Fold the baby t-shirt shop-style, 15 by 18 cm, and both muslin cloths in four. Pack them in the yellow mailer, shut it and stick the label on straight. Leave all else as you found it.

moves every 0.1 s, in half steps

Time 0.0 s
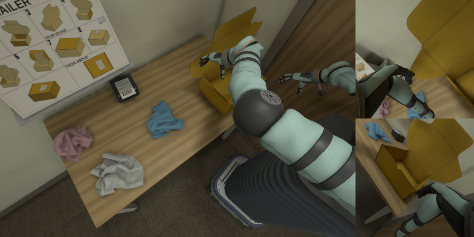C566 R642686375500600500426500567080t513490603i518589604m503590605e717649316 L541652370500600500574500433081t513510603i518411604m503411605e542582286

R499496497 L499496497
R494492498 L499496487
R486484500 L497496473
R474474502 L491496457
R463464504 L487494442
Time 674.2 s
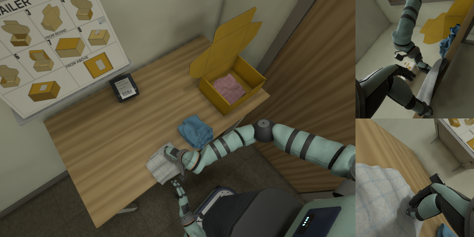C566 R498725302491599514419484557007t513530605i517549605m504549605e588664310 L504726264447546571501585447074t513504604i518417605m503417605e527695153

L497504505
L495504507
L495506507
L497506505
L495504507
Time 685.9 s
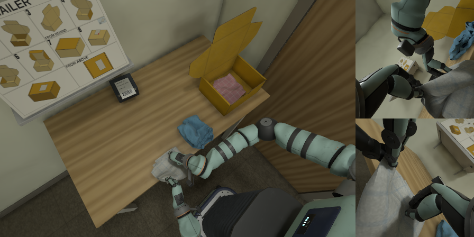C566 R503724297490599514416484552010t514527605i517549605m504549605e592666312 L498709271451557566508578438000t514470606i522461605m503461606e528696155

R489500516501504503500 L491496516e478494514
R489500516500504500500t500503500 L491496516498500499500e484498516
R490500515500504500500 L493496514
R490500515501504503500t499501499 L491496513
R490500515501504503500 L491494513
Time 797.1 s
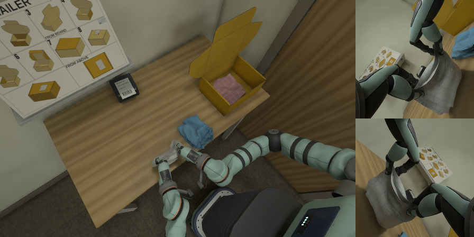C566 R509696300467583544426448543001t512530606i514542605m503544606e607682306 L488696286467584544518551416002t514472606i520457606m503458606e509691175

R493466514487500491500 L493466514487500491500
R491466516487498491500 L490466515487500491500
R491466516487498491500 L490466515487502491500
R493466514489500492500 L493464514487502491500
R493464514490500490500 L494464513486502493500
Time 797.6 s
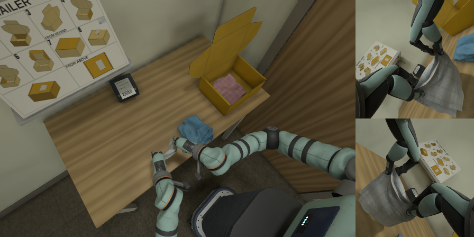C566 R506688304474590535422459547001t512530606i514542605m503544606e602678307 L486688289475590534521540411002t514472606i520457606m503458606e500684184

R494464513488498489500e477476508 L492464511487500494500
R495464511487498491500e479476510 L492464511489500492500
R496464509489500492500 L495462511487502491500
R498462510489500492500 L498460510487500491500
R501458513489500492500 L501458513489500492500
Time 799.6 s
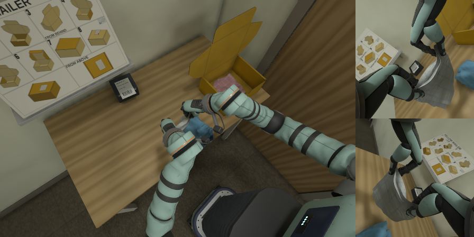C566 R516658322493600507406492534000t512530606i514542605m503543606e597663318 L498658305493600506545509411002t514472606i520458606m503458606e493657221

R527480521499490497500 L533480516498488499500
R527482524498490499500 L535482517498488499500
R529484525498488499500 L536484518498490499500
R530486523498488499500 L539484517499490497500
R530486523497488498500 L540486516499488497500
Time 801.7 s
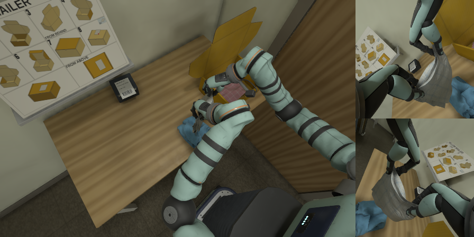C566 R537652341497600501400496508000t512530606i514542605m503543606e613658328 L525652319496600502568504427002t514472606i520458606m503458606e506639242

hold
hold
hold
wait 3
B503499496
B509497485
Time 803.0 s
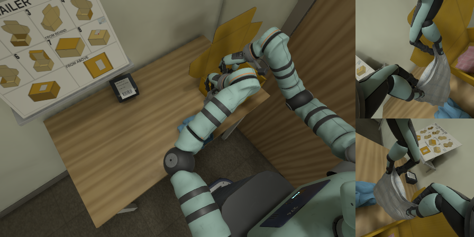C566 R557652370497600502404497528000t512530606i514542605m503543606e627658340 L541652350497600502551503414002t514472606i520458606m503458606e507639274

B543484429
B542484430
B539486435
B534488443
B528490454
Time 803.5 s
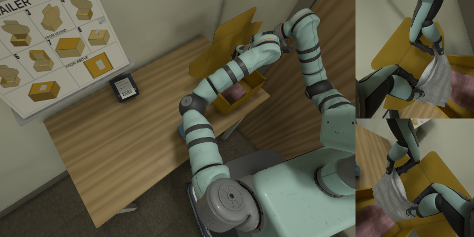C566 R587652396497600502413497549000t512530606i514542605m503543606e651658351 L567652380497600503530503405002t514472606i520458606m503458606e518639318

B520493467
B511496482
hold
hold
hold
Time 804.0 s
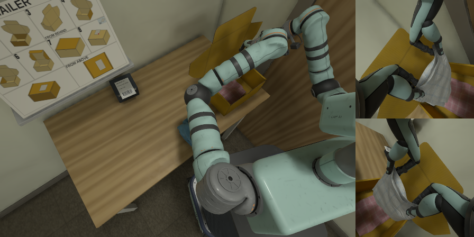C566 R597652401498600503416496555000t512530606i514542605m503543606e657658353 L576652387497600503524504403002t514472606i520458606m503458606e522639329

hold
L501500503
hold
R499496497
hold
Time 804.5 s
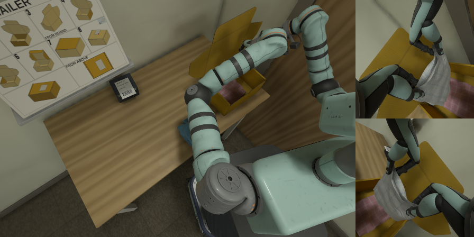C566 R597652402498600503416497555000t512530606i514542605m503543606e657658353 L576652387498600503524504403002t514472606i520458606m503458606e522639329

hold
hold
hold
hold
hold
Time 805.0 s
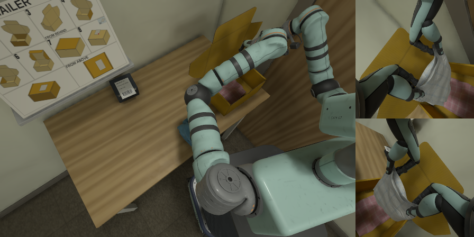C566 R596652401498600503416497555000t512530606i514542605m503543606e657658353 L576652387498600503524504403002t514472606i520458606m503458606e522639329

hold
hold
hold
hold
hold
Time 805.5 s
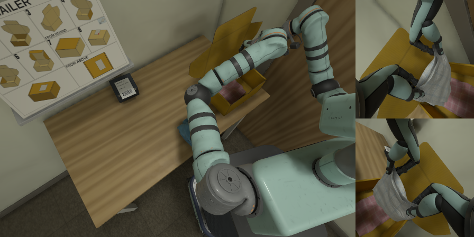C566 R596652401498600503416497555000t512530606i514542605m503543606e657658353 L576652387498600503524504403002t514472606i520458606m503458606e522639329

hold
hold
hold
hold
hold
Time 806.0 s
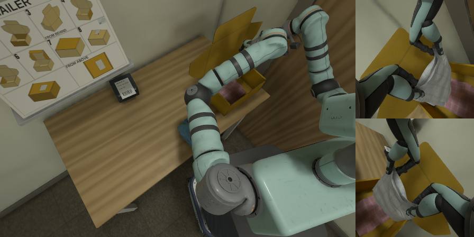C566 R596652401498600503416497555000t512530606i514542605m503543606e657658353 L576652387498600503524504403002t514472606i520458606m503458606e522639329

hold
R494500501502500501500 L494500501502500501500
R489504505503500502500 L489504505503500502500e488496499
R484508509507500505500 L484510506507500505500e484500499
R480512511509500504500 L479512510509500504500
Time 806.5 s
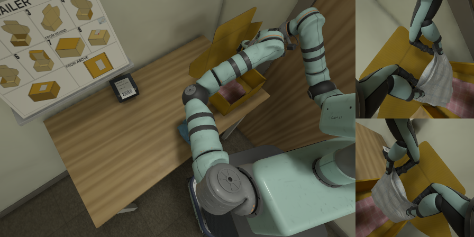C566 R594654403495600506416493554000t512530606i514542605m503543606e655660353 L573654389495600507524508403002t514472606i520458606m503458606e520638329

R480516511509500504500 L480514511509500504500
R482516512510500507500 L480514511508500506500
R482516512510500507500 L482516512508500506500
R482516512509500504500 L484516513508500506500
R484518513509500504500 L484516513508500506500
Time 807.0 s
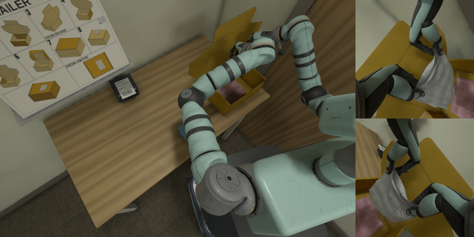C566 R589659408490598514417484553000t512530606i514542605m503543606e651666350 L568659393489598514523517404002t514472606i520458606m503458606e517642327

R484518513510500507500 L485518511508500506500
R486516512510500507500 L485518511509500504500
R488518514508500506500 L486518512511500505500
R488518514510500507500 L486518512510500507500
R486520512511500505500 L488520514510500507500
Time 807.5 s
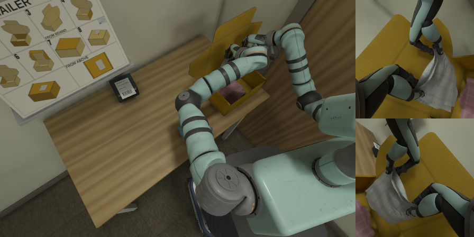C566 R585664412484596522418475552000t512530606i514542605m503543606e648671346 L564665397484596522522525406002t514472606i520458606m503458606e514644326

R488520514511500505500 L488520514510500507500
R488520514511500508500 L488520514510500507500
R488522514510500507500 L488522514511500505500
R489522512510500507500 L488522511511500505500
R490522510510500507500 L489522509510500507500
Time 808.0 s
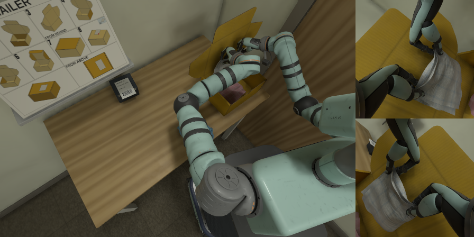C566 R582672417477592531420464548000t512530606i514542605m503543606e646676343 L561672402478592532520536409002t514472606i520458606m503458606e513647325

R493524507510500507500 L492524509510500507500
R495524504510500507500e491520482 L495524504508500506500
R496526502508500503500 L496524502507500505500
R494526501506500502500 L497526501
R497526501503502502500 L497528501504502501500e501506498
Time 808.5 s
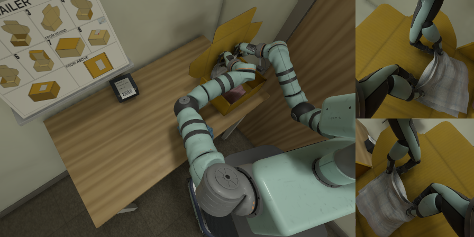C566 R580680419474589537422458546000t512530606i514542605m503543606e645681338 L560680404474589537518542411002t514472606i520457606m503458606e514650324

R498520499503500502500 L498522499e500502500
R499514497 L498514496502500501500
R499508497 L498506496
hold
hold
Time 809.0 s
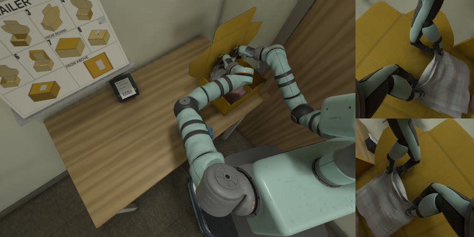C566 R580683419473588538422457545000t512530606i514542605m503543606e645683336 L559683404473588538518544412002t514472606i520457606m503458606e513651324

L499496497
hold
hold
hold
R498494496
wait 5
R499502497 L499502497
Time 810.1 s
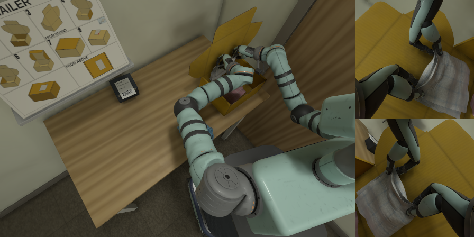C566 R580683419473588538422457545000t512530606i514542605m503543606e645683336 L559683404473588538518544412002t514472606i520457606m503458606e513651324

R499508497 L499508497
R502514497 L501512496
R503516495499502502500 L502516497
R503518495 L503518495
R503518492 L503518492
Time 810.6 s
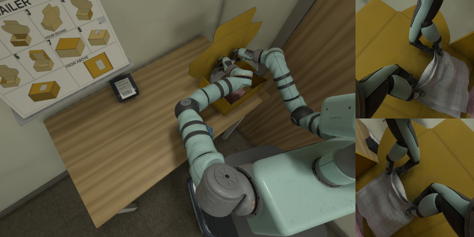C566 R580687419473588538423456546000t512530606i514542605m503543606e646685334 L560687404473588538518543412002t514472606i520457606m503458606e514653323

R504516491498500499500 L504516491498500499500
R505516489497500498500 L504516488497500498500
R506516487497500498500 L505516486497500498500
R506516487497500498500 L506516487497500498500
R506516487495500497500 L506516487495500497500
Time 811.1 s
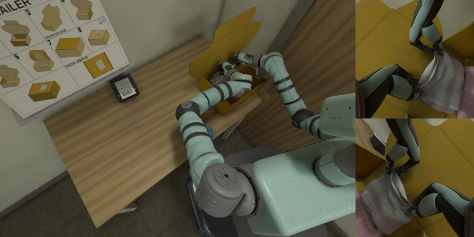C566 R582693416474590536422459547000t512530606i514542605m503543606e647687332 L562693402474590536519541411002t514472606i520457606m503458606e515656322

R506516487493500495500 L506516487495500497500
R506516487493500495500 L506516487495500497500e503502499
R505514486495500497500 L506514487493500495500
R505514486495500497500 L506514487493500495500
R506514487493500495500 L507514486493500495500
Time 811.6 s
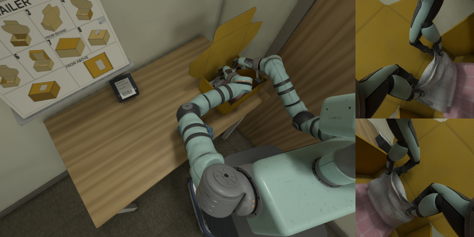C566 R584698413477592531421464549000t512530606i514542605m503543606e649688330 L564698399478592531520536409002t514472606i520458606m503458606e516658321

R507514486495498494500 L506514485493500495500
R507514486495498494500 L505514486493500495500
R507514486493500495500 L507514486493500495500
R507512486493500495500e496504495 L507514486493500495500
R507512486492500494500 L507512486493500495500
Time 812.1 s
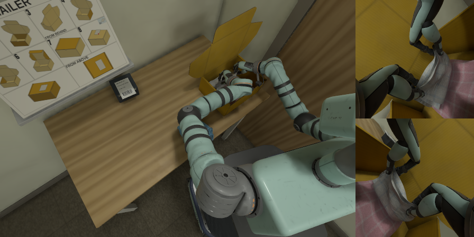C566 R587703410482595526419471551000t512530606i514542605m503543606e650689328 L566703395482595525522529407002t514472606i520458606m503458606e517661320

R506512485492500494500 L509512484493500495500
R506512485493500495500 L509512484492500494500
R509512484493500495500 L509512484492500494500
R509512484492500494500 L507512486493500495500
R509510484492500494500 L507510486493500495500
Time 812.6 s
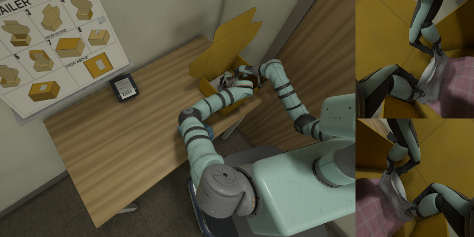C566 R589708406487598518418479553000t512530606i514542605m503543606e651690327 L569708391487597518523521405002t514472606i520458606m503458606e518663319

R509510484493500495500 L507510483492500494500
R507512486493500495500 L507512483492500494500e501500498
R507512486492500494500 L509512484493500495500
R509510484492500494500 L509510484493500495500
R510510482493500495500 L509510484492500494500
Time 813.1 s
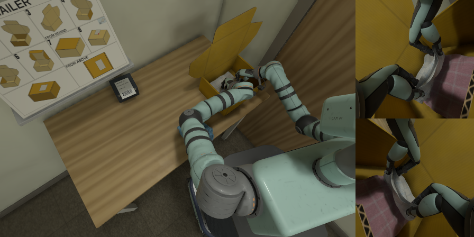C566 R592712402492599511417487554000t512530606i514542605m503543606e653690326 L572712387492599511524513404002t514472606i520458606m503458606e519664318

R510510482493500495500 L509510484492500494500
R509510484493500495500 L510510482493500495500
R506510485493500495500 L507510483495500497500
R505506486493500495500 L505508486495500497500
R505502489 L505504489495500497500
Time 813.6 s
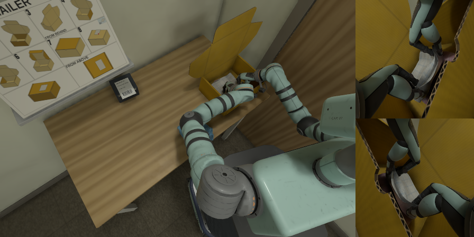C566 R595715398496600505416494555000t512530606i514542605m503543606e654691325 L574716384496600505524506403002t514472606i520458606m503458606e519667317

R503500492498500499500
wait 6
L498498499
hold
hold
Rt502520493i502488495 L499496497m501506497
R499496497t502512496i503494498m500500499 L501496496t500488496i498504499m501499499
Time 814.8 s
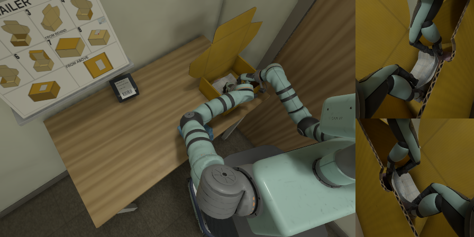C566 R595716397497600504416495555000t512530606i514542605m503543606e654691324 L575716383497600504524505403002t514472606i520458606m503458606e520667317

R502496497t501497499i503508501m500512500 L500494493t499502499i499491501m500487500
R503494495t500486498i502520500m500515499 L500494493t499512499i498481500m500479500
R502494494t500484498i501523500m500519499 L502494494501500498500t499516499i499479500m500483499
R502494494i501519499 L502494494i499482498m500487499
Rt500493500i500509499 L502494494t500506499i499491498
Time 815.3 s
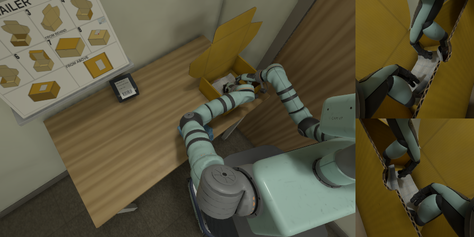C566 R596715397496600504416495555033t513516604i518562606m503562605e655691324 L576715382497600505524505403033t513484604i518438606m503438605e519667316

R502494497t500498500 L502494494t500502500i499498499m500497500
R502494497
R501496496 L499496494
hold
R499496497 L499496497
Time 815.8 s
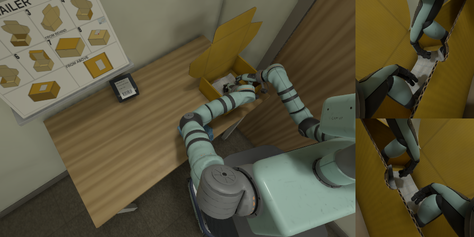C566 R597715396496600504416495555038t513514604i517564605m503565605e656691324 L576715381497600504524505403038t513486604i517436605m503435605e519668316

hold
hold
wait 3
R499490497501498498500 L499490497
R501484496 L501484496
R500476493 L502476494
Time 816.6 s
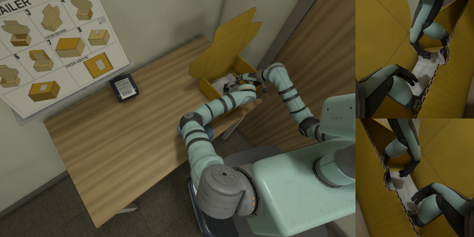C566 R597713396497600505416495554038t513514604i517564605m503565605e656691324 L576713381497600505524505403038t513486604i517436605m503435605e519667316

R500470493 L499472494500502500500
R498468496498500499500 L499470497e496486509
R498468499 L499468497
R498468499 L498468499
R497468501498500499500e493492514 L497468501498500499500
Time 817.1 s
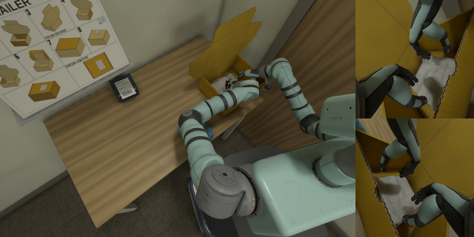C566 R597705396498600504416496554038t513514604i517564605m503565605e657689327 L576705381498600504524505403038t513486604i517436605m503435605e518665318

R497468501 L497468501
R494468501 L497468501
R496468502 L496468502498500499500
R496470502498500499500 L494470501
R496468502 L494470501
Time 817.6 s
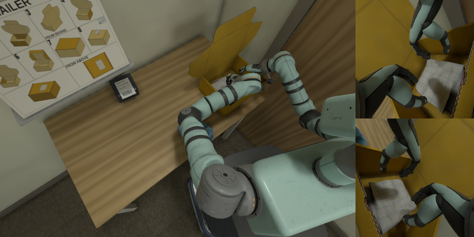C566 R596698397499600503416497554038t513514604i517564605m503565605e656686331 L576698382498600503523503403038t513486604i517436605m503435605e517662319

R496468502498500499500 L496470502
R495468504 L495468504498500499500
R495470504 L495468504
R495470504498500499500 L495468504
R495470504 L495470504e499480509
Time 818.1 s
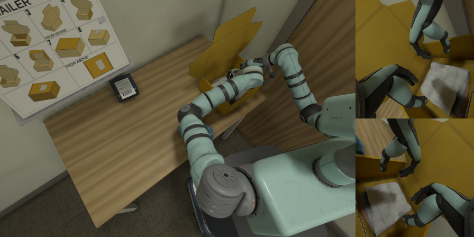C566 R595690398499600501416499554038t513514604i517564605m503565605e655682336 L574689384499600502523502403038t513486604i517436605m503435605e517659321

R492468504 L495470504498500499500
R492468504 L495470504
R494470505498500499500e487486518 L494468505
R495470504 L494470505
R493474503 L495476504498500499500
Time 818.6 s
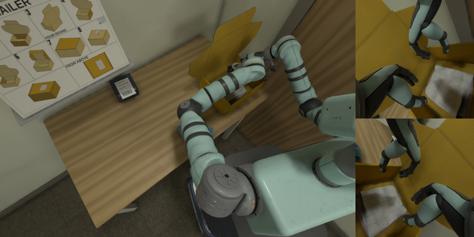C566 R594683400500600500416500554038t513514604i517564605m503565605e653677341 L573683385500600501523501403038t513486604i517436605m503435605e516655323

R496482502 L496480502
R497488501
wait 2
R499498497
hold
L497496498
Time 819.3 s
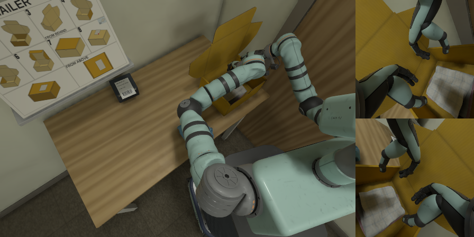C566 R593681401500600500416500554038t513514604i517564605m503565605e652676342 L573681386500600500523500403038t513486604i517436605m503435605e517654323

B497499504
B486497516
B472494533
R502490487501500498500 B460492548
R504488483 B451489558
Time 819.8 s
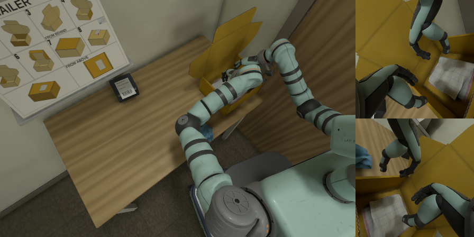C566 R583681388501600500410501544038t513514604i517564605m503565605e650676338 L564681371500600500534500406038t513486604i517436605m503435605e516654306

B446488563
B446488564
B451489558
B460491548
B472494534
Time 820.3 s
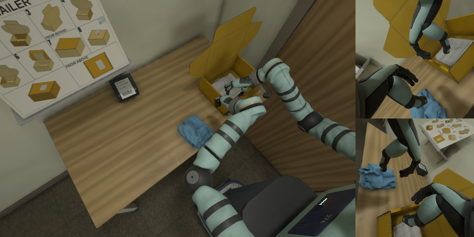C566 R570680359501600501403501524038t513514604i517564605m503565605e644675325 L555680339500600501554501416038t513486604i517436605m503435605e521653264

B486497517
hold
L495502504
hold
hold
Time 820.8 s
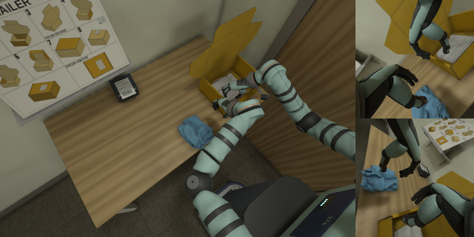C566 R568681359501600500403501522038t513514604i517564605m503565605e644676323 L554681338500600500555500417038t513486604i517436605m503435605e523654259

hold
hold
hold
hold
hold
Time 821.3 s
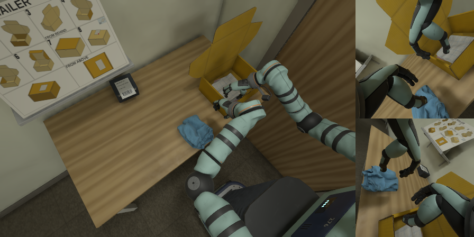C566 R569681358501600500403501522038t513514604i517564605m503565605e644676323 L554681337500600500555500417038t513486604i517436605m503435605e523654259

R493498495500502500500 L491498496500502500500
R487498491502504501500 L483498493500504500500
R478498487502508501500 L474500492502506501500
R471500485500510500500 L465500490502510501500
R469502486500510500500 L461502490500510500500
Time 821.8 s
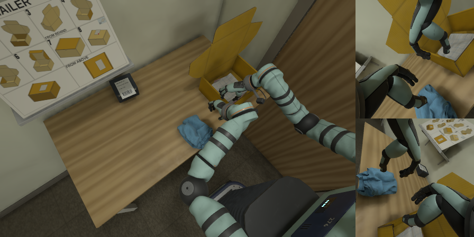C566 R564681356501600500404500528038t513514604i517564605m503565605e641676322 L549681336499600501551501414038t513486604i517436605m503435605e518654256

R469502486502510501500 L462502491500510500500
R470500484502510501500 L462502491502510501500
R471500485502510501500 L462502491502508501500
R470502487502510501500 L464502492500508500500
R470502487502510501500 L464502492500510500500
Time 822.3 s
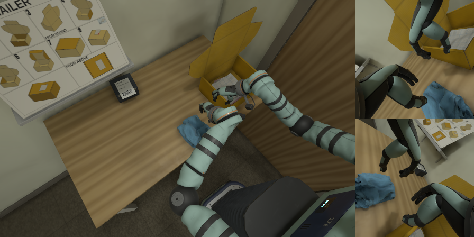C566 R555683352500600501407500538038t513514604i517564605m503565605e635676320 L537683334499600501542501409038t513486604i517436605m503435605e511655249

R470502484501510503500 L462502491502510501500
R471500485501510503500 L462502491502510501500
R470500487502508501500 L464502492502510501500
R470502487502508501500 L464500492500508500500
R471502485502510501500 L464502492500508500500
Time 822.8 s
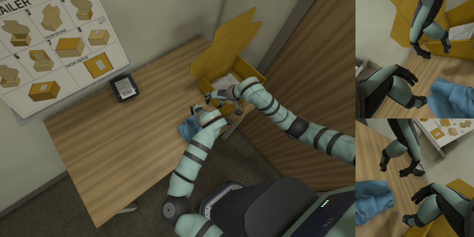C566 R546684349499600502411498546038t513514604i517564605m503565605e629676317 L527684332499600502533502406038t513486604i517436605m503435605e505655243

R471502485502510501500 L464502492502510501500
R470502487502510501500e487486505 L464502492502510501500
R471500485501510503500e487484508 L465502490500510500500
R480500491501508503500e488488504 L473500493500508500500
R486500493500504500500e492490504 L481498496502504501500
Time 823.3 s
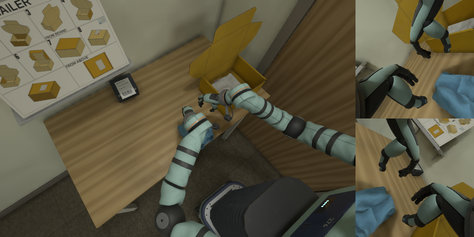C566 R539685346498600503415497553038t513514604i517564605m503565605e625674317 L518685330498600503525503403038t513486604i517436605m503435605e501655237

R495498494500502500500e497492505 L491498496
hold
hold
hold
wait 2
R503498499 L504496501
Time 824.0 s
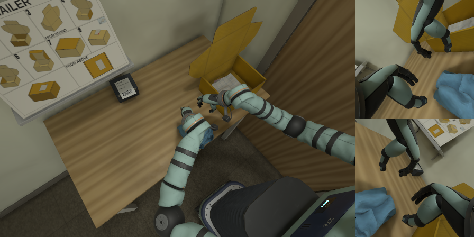C566 R538686345498600503416497554038t513514604i517564605m503565605e625673318 L517686330498600503525504403038t513486604i517436605m503435605e500655236

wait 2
R503496499
hold
R502498497t500498500i500503500m500502500 L502498497t500502500i500497500m500498500
R507500490502502501500t500492500i500508500m500508500 L507500490502500501500t500508500i500492500m500492500
R511502484503502502500t500486500i500514500m500513500 L513502482503500502500t500513500i500486500m500487500
